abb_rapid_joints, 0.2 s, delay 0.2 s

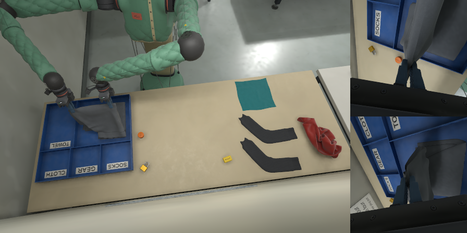R joints 116 64 -123 115 -99 59 -49, 766 -371 253, 37 8 -93, -91 -19 -37, 7. L joints 110 10 -112 105 82 -73 18, 721 -150 253, 37 7 -93, -91 -19 -38, 8. Torso joints 717. Base. Camera 1161 293 1237, -37 -5 -93, -8 100 -2
T_ROB_R: MoveAbsJ [115.6,63.7,-122.7,114.8,-98.9,59.3,-48.8], vmax, fine, tool0;
T_ROB_R: g_MoveTo 6.5;
T_ROB_L: MoveAbsJ [109.6,10.2,-112.4,105.2,81.5,-72.7,18.0], vmax, fine, tool0;
T_ROB_L: g_MoveTo 7.6;
Set_torso [717.4];
Set_base [0.0,0.0,0.0];

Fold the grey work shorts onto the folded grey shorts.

T_ROB_R: MoveAbsJ [112.5,60.9,-122.5,111.1,-99.7,56.9,-48.9], vmax, fine, tool0;
T_ROB_R: g_MoveTo 4.1;
T_ROB_L: MoveAbsJ [107.8,10.1,-114.0,102.3,80.2,-70.9,16.1], vmax, fine, tool0;
T_ROB_L: g_MoveTo 6.0;
